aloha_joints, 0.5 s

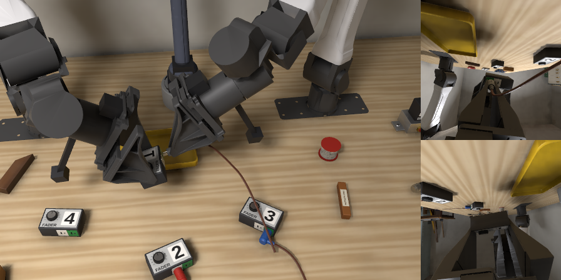R joints 27 -14 135 26 41 -55, 274 -75 96, -2 84 -54, -99 -8 -8, 64. L joints 51 -11 136 0 64 -22, 249 -26 101, 12 -84 -52, 99 10 7, 13. Camera 709 -21 593, -69 8 -72, 11 99 0
[0.889, -0.189, 2.382, -0.005, 1.120, -0.387, 0.17, 0.463, -0.245, 2.355, 0.452, 0.707, -0.955, 0.86]

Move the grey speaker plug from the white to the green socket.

[0.892, -0.190, 2.382, -0.017, 1.119, -0.382, 0.03, 0.465, -0.248, 2.351, 0.446, 0.704, -0.954, 0.72]
